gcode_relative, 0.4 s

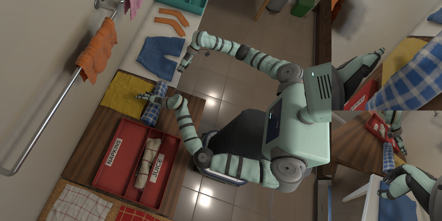R 587 -241 98, 0 0 -100, 47 88 0, 25, tips 13 20 104, 18 58 105, 3 58 105. L 704 21 61, 35 1 -94, -94 -3 -35, 25, tips 46 -87 63, 22 -120 82, 3 -129 85. Base. Camera 559 425 1024, 4 -38 -92, -95 -31 8

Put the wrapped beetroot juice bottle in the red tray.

T1 G91 G1 X0.0 Y0.0 Z0.0 A0.0 B0.0 C0.0 S24.8
T2 G91 G1 X-18.6 Y-5.8 Z28.1 A0.0 B5.3 C-1.9 S25.5
